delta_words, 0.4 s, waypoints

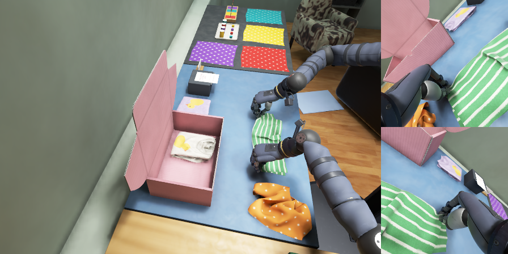R 307 760 778, -1 100 1, -95 -1 30, 0, tips 16 40 124, 21 52 126, 8 52 125, -13 47 122, -27 48 109. L 260 760 513, -1 100 0, 94 1 -34, 0, tips 15 -40 125, 22 -52 126, 2 -47 124, -13 -47 122, -28 -49 109. Base. Camera 1588, 0 73 68, 100 1 0

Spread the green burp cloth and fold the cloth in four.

R right 2 up 16 away 1 ccw 2 tipright 1t504536480i498476488m497490494r500500500l500500500 L up 16 near 2 tipaway 0t505461477i497525488m502508496r500500500l500499500 B500500500
